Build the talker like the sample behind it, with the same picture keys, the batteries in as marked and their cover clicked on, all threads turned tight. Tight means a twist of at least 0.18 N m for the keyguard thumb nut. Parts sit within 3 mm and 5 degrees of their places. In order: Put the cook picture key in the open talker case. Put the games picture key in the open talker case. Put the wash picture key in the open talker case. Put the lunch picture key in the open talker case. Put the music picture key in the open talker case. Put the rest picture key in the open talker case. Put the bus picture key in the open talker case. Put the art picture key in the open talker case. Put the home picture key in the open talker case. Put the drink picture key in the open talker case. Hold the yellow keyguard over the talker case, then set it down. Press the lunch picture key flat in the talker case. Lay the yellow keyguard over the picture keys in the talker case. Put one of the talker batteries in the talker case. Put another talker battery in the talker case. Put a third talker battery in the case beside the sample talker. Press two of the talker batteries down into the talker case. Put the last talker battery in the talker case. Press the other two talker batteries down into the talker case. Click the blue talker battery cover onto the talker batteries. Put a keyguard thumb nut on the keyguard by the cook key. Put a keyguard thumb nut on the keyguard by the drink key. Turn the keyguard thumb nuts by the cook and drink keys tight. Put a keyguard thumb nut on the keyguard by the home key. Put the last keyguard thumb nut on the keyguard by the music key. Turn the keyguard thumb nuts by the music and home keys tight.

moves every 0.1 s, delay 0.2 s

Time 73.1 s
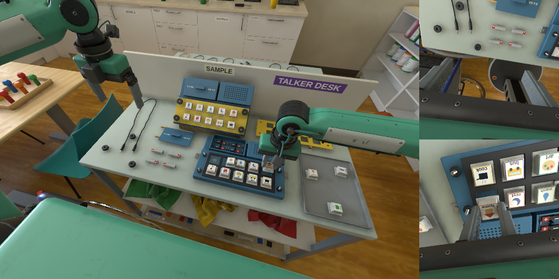C550 R548627326500600500403500526027e630562283 L434576345500600500596500473110e354541303

R502514499e500504500
R501516498
R501513498
R500507499
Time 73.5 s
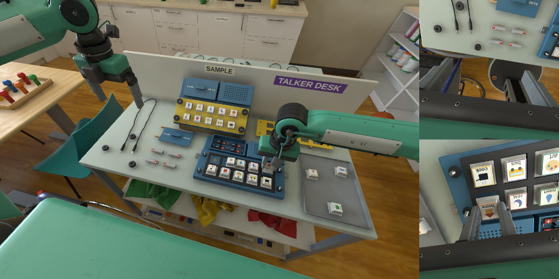C550 R548631326500600500403500526027e630563283 L434576346500600500596500473110e355541303

hold
hold
hold
R501501499500500500510
